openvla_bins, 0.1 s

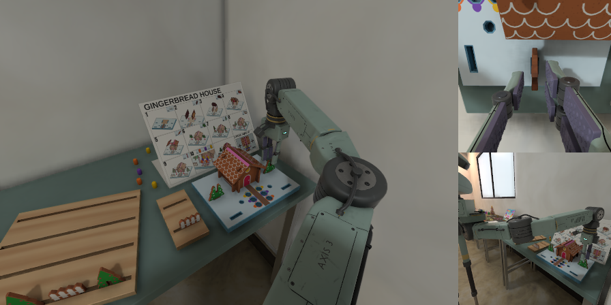R 150 17 761, 0 82 57, -57 -47 67, 25. Base. Camera 539, 0 -82 -57

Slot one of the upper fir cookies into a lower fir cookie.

121 120 114 128 129 128 53 128 128 128
